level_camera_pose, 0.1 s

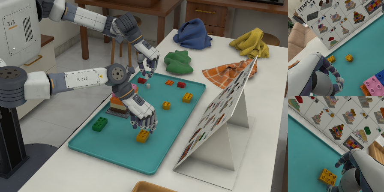R 10 748 980, 0 100 0, 92 0 -40, 30, tips 15 16 124, 15 78 125, 6 43 74, -10 40 66, -22 39 59. L 28 682 1257, 0 100 0, -92 0 40, 4, tips 15 -31 124, 16 -57 125, 6 -44 65, -9 -41 57, -22 -41 52. Camera 800, 1 53 85, 100 -2 0
R503687495500600500592500460030t500500500i500500500m500500500r500500500l500500500 L507670564500600500408500540004t500500500i500500500m500500500r500500500l500500500

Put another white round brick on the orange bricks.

Rm500501500 L498669560499600500408500539000t502486496i501512496m500499499r499499499l500499499
